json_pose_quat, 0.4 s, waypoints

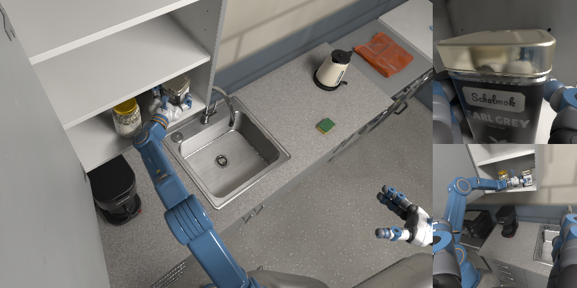R 263 -108 1718, 32 94 -12, 90 -35 -28, 115, tips 0 -72 116, 15 70 117, -15 70 117. L 632 505 1577, 98 -19 0, -19 -98 0, 70, tips 0 47 116, 15 -46 117, -15 -46 117. Camera -74 383 2486, 51 -4 -86, 13 -98 12
{"right": {"position": [0.263, -0.108, 1.718], "rotation": [0.458, -0.665, -0.343, -0.479], "gripper": 0.115, "thumb": [0.000, -0.072, 0.116], "index": [0.015, 0.070, 0.117], "middle": [-0.015, 0.070, 0.117]}, "left": {"position": [0.632, 0.505, 1.577], "rotation": [0.067, 0.705, -0.066, 0.703], "gripper": 0.070, "thumb": [0.000, 0.047, 0.116], "index": [0.015, -0.046, 0.117], "middle": [-0.015, -0.046, 0.117]}}

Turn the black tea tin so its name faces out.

{"left": {"position": [0.632, 0.506, 1.585], "rotation": [0.033, 0.706, -0.033, 0.707], "gripper": 0.056, "thumb": [0.000, 0.031, 0.113], "index": [0.015, -0.035, 0.115], "middle": [-0.015, -0.032, 0.115]}}
